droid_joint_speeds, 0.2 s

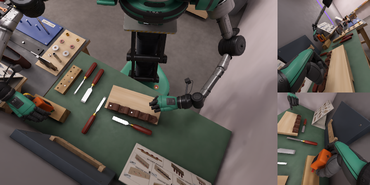R joints 94 68 -109 55 141 -68 -69, 506 -473 997, -11 14 -98, 70 71 2, 68, tips 15 5 124, 21 89 126, 4 88 126, -12 88 122, -27 89 109. L joints 34 41 -48 92 112 -53 -74, 438 34 924, 3 -50 -87, -5 87 -50, 0, tips 21 -44 81, 18 -48 124, 6 -44 74, -10 -40 66, -22 -39 60. Torso joints 338. Base. Camera 663 -55 1732, -33 2 -94, -5 100 4

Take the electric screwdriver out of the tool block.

[0.25, 0.28, -0.33, 0.57, -0.20, 0.44, -0.14, 0.29, 0.000, 0.000, 0.000, 0.000, 0.000, 0.000, 0.000, 0.000, 0.000, 0.000, 0.000, 0.000, 0.000, 0.000, 0.000, -0.01, -0.01, 0.00, -0.01, 0.00, 0.00, -0.02, 1.00, 0.000, 0.000, 0.000, 0.000, 0.000, 0.000, 0.000, 0.000, 0.000, 0.000, 0.000, 0.000, 0.000, 0.000, 0.000, 0.006, 0.000, 0.000, 0.00]
